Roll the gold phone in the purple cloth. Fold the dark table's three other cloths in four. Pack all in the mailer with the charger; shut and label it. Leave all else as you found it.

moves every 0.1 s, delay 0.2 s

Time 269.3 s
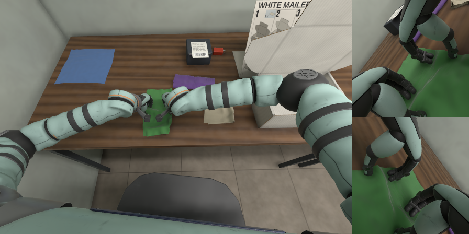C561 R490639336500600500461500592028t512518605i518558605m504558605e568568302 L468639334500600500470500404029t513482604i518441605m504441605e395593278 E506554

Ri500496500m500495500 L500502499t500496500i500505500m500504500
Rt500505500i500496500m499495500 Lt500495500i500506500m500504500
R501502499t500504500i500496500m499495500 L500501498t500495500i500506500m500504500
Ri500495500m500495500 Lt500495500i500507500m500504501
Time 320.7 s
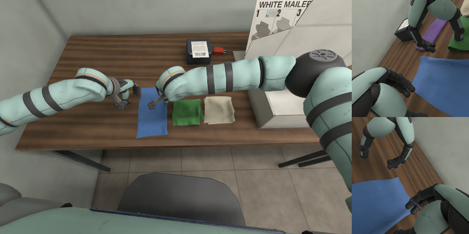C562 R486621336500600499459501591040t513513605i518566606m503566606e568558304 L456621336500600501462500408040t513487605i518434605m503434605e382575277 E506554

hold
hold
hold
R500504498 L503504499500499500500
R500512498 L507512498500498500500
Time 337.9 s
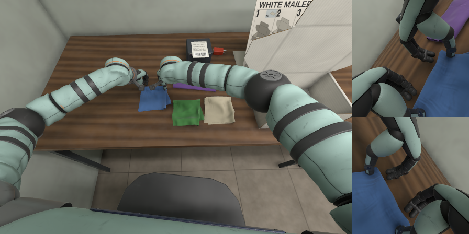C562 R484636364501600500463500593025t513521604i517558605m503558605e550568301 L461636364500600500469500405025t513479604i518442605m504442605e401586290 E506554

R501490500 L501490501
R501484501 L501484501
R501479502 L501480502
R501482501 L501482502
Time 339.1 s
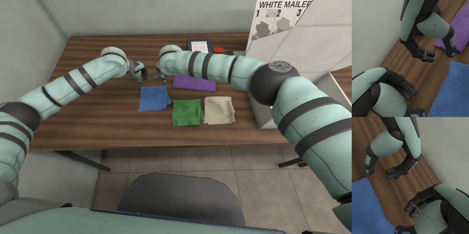C562 R485627366501600500463500593025t513520604i517559605m503558605e553563303 L462627365500600500469500405025t513480604i518442605m504442605e400582292 E506554

R521491487e528491502 L522490487t500506500
R526493485 L528493484500500500500m500498500
R530497483 L530497483
R532499482 L532499483
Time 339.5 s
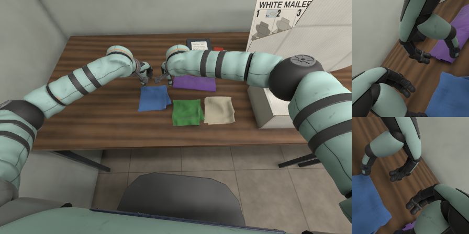C562 R493624361500600500463500593040t513513604i518566605m503565605e565560304 L470624360500600500468500405040t512487604i518435605m504434605e403583294 E506554

R533499482 L533499482
R533501482 L532500483
R531501484 L531500484
R529501485 L529500485
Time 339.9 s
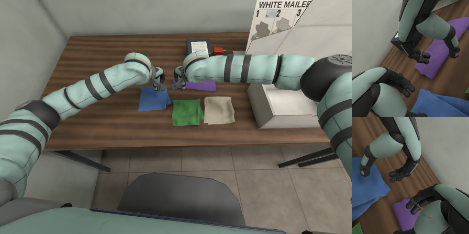C562 R506625353500600500463500593040t513513604i518566605m503565605e580559301 L484625353500600500468500405040t512487604i518434605m504434605e411587296 E506554

R526502487500499500500e524497491 L525502487
R521507490 L520507489
R516512492 L516512492
R510513495 L510512495e509504500
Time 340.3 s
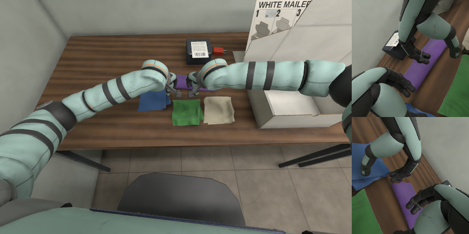C562 R518627348499600501463499593040t513513604i518566605m503566605e591559297 L495627348500600500468500405040t512487604i518434605m504434605e419591297 E506554

R506511497 L505510496
R502505498 L501505498
R500501498
L500499499
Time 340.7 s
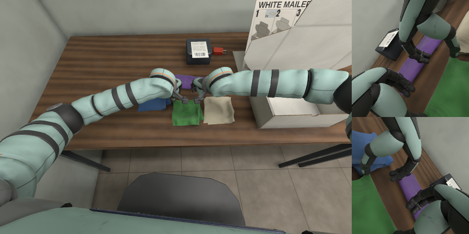C562 R521632347499600500463500593040t513513604i518566605m503566605e593562295 L498632346500600500468500405040t512487604i518434605m504434605e422593297 E506554

hold
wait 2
R499498500
hold
hold
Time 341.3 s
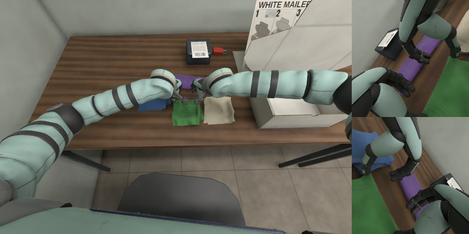C562 R521632347500600500463500593040t513513604i518566605m503565605e593562295 L499632346500600500468500405040t512487604i518434605m504434605e422593297 E506554

hold
R499501499499501501500 L500500499500499499500
R499505499499502503500 L502503499499498496500
R499507499499503505500 L503504500499497494500
R500506500498503506500 L502503501499497494500
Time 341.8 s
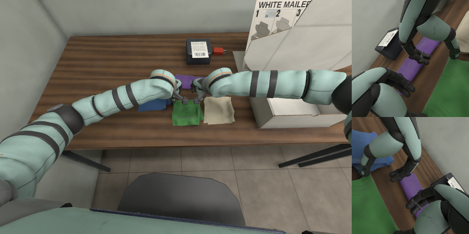C562 R520633347497600499464500593040t513513604i518566605m503566605e593563295 L499633346502600499470500405040t512487604i518434605m504434605e422593296 E506554

R500505500498502505500 L501503500499498495500
R500504499499502504500 L501505499499499496500
R500505499 L500507499499499497500
R500507499500501501500 L500507499
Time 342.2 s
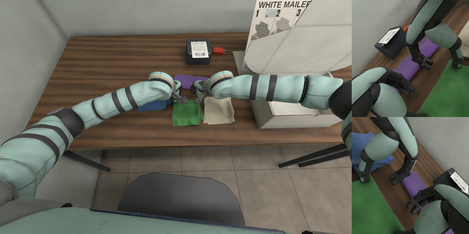C562 R520636347490599497468500595040t513513604i518566605m503566605e594566294 L500635347510599497473500404040t512487604i518434605m504434605e421595294 E506554

R500505499 L500504499
R500503499 L500502499
R500502499 L500502499
hold
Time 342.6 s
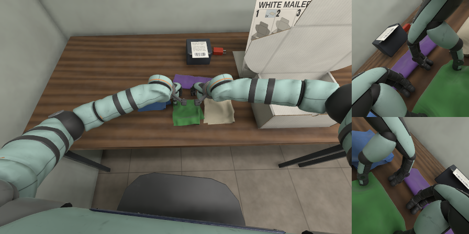C562 R520639347489599497469500595041t513512604i518566605m503565605e594568293 L500638347511599497473500404040t512487604i518434605m504434605e421596294 E506554

Rt500501501
L500500500
L500501500
R500502499
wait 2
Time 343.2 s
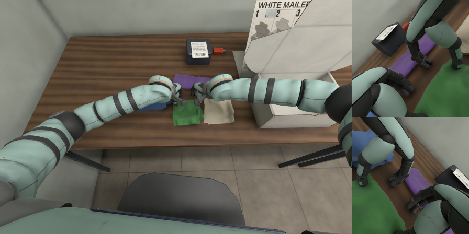C561 R520639348489599496469500595040t513513605i518566605m503566605e593568294 L500638347511599497473500404040t513487604i518434605m504434605e421597294 E506554

L500501499
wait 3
R501502499t500505500i500496500m500495500 L500501499501500499500t500495500i500505500m500505500
R501502497502500501500 L499501497503500499500
R501502496i500496500 L499502496i500505500m500505500
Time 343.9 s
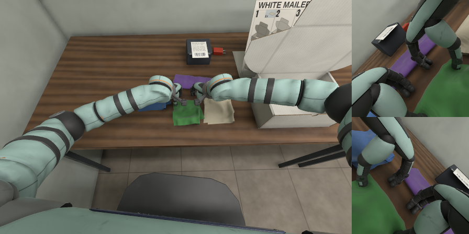C561 R520639348489599496468500595039t513513605i518566605m503565605e593568294 L500638347512599497473501404039t512487604i518435605m504435605e421597294 E506554

R501502496t500505499i500496500m500495500 L499502497t500495500i500505500m500505500
R501503497t500505500i500496500m500495500 L499502497i500505500m500505500
R501502497 L499502497t500497500i500505500m500505500
R501502497i500496500m500495500 L499502497t500497500i500505500m500505500
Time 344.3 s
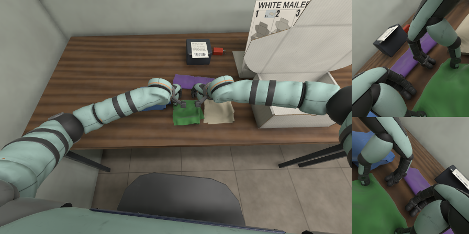C561 R520639347488599498468499595028t512518604i517560605m503558605e595569293 L500638346512599499473502404028t512482604i518442605m504441605e420597293 E506554

R501502497t500504500m500495500 L499502497t500497500i500505500m500505500
R501502497t500504500i500497500 L499502497t500497501i500505500m500505500
R501502496t500504500i500497500m500495500 L499502496t500497501i500505500m500506500
R501502496i500497500m500495500 L499502496t500497501i500505500m500506500
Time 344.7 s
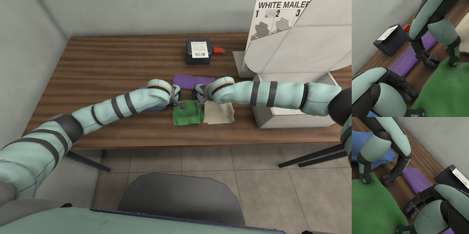C561 R521639345488599498469498595018t513523604i517556605m503552605e596569293 L499638345512599499473502404016t513477604i518448605m504448606e420598292 E506554

R501502497t500503500i500497500m500495500 L499502496t500497500i500506500m500506500
R501502497t500503500i500497500m500495500 L499502497t500496500i500506500m500506500
R501502496i500497500m500495500 L499502497t500496501i500506500m500506500
Rt500503500i500497500m500495500 L499501497t500497500i500506499m500506499
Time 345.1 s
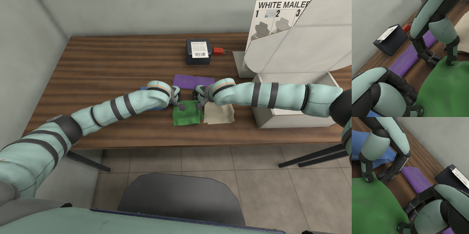C561 R521639344488599498468498595010t513527604i517553605m503547605e596569292 L499638344512599499473503404006t513472604i518453606m504454606e419598292 E506554

R501503498t500502501i500496501m500495500 Lt500496500i500507498m500507499
Rt500503501m500494500 Lt500495500
R501503498t500504500i500495500 Lt500497500i500504499m500503499
Rt500506500i500493499m500494499 Lt501486495i498510496m501506496
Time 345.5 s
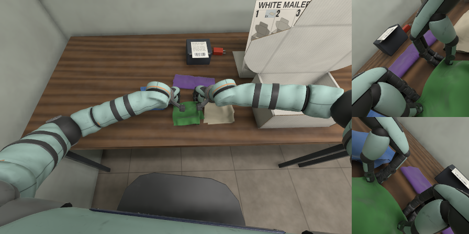C561 R521639344488599498468498595005t513529605i517550606m503544606e597569292 L499638343512599499473503404000t513470605i518457606m503458607e419598291 E506554

R501503498t499507500i500493500 Lt503473487i497520490m501512493
Rt499501499i500493499 Lt505464479i496526485m501516491
Ri500493498
Rt500502499i500493498 Lm501515491
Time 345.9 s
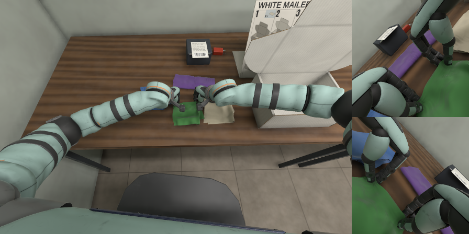C561 R521638344488599498468498595000t513531606i518546607m503541607e597569292 L499638343512599499473503404000t513469605i518458605m504458606e419599291 E506554

Rt501519494i499489495m501493496
Rt503532487i498482491m502489494
R501501498t505540478i497476486m502486491 L499501499
R501499498 L499499499
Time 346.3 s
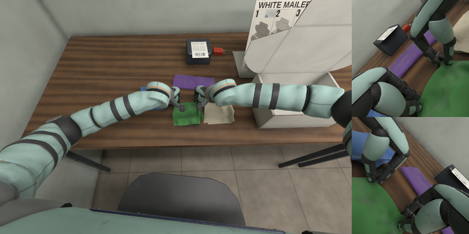C561 R521638344488599498468498595000t513531605i518544606m502541606e597569292 L499638343512599499473503404000t514468604i518457606m503459606e419599291 E506554

R501495498499500499500 L500494498499499500500
R501489496498499499500 L500489497498499501500
R500484494t504535481i498477488m502486492 L500485496t504468483i496524487m502513493
R500483494t502529486i498482491m501488493 L500483494t502475488i497520490m501510494
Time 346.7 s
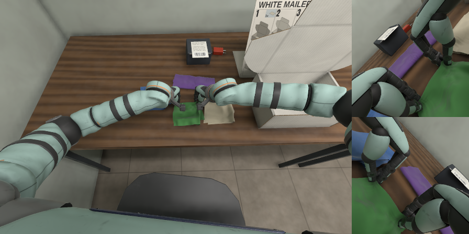C562 R522636342489599496468500595000t514532605i518544606m503542607e598567291 L499636342512599498474501403000t514468604i519457606m503460606e419598291 E506554

R501483493t501521491i499487494m501491495 L500483493t501482493i498515493m501507496
R500483492t501521492i499487495 L499484493
R500484492 L499484492
R500485491 L500485491499501500500
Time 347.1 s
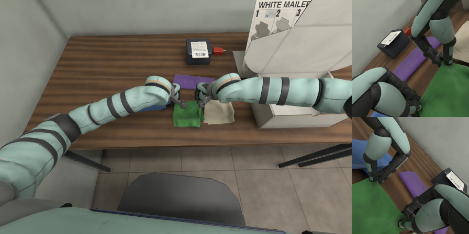C562 R522629340489599496468500595000t514532605i520544606m502542607e600563291 L499629340512599498474501403000t513468604i516457606m503461606e418597292 E506554

R500485490 L500485491i500515494
R501484490 L500484490
R500484490 L500484490
R500484490 L500484490
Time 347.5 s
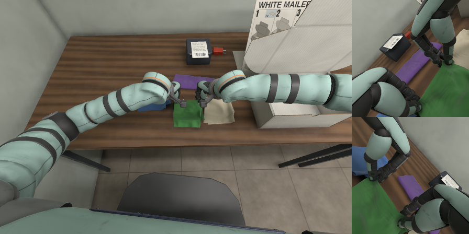C562 R522622335489599496468500595000t514532606i520544606m502541607e602560290 L499622335512599497473500404000t514468605i520458605m502462605e418596293 E506554

R500485490 L500485490
R500485490 L500485490
R500485490500501500500e502488500 L500485489
R500485489 L501485489
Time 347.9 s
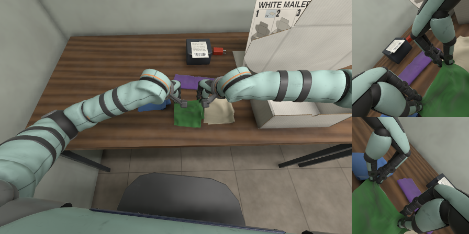C562 R522617332489599496468500595000t514532606i520544606m502541607e604556290 L499617332512599497473500404000t514468605i520459605m502462605e418595294 E506554

R500485489 L500485490
R500486490 L500486490
R500489492 L500488491
R500492494 L500492494
